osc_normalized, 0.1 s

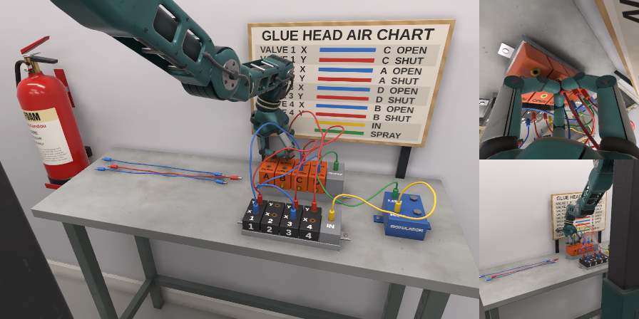R 597 -130 91, 11 -38 -92, 22 -89 40, 7, tips 0 -8 133, 12 7 136, -12 7 137. Base. Camera -189 -326 534, 80 35 -48, 37 -93 -5

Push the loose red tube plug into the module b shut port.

[0.001, 0.000, 0.006, 0.035, 0.006, 0.003, 1.00, 0.000, 0.000, 0.000, 0.000, 0.000, 0.000, 0.000, 0.000, 0.000, 0.000, 0.000, 0.000]
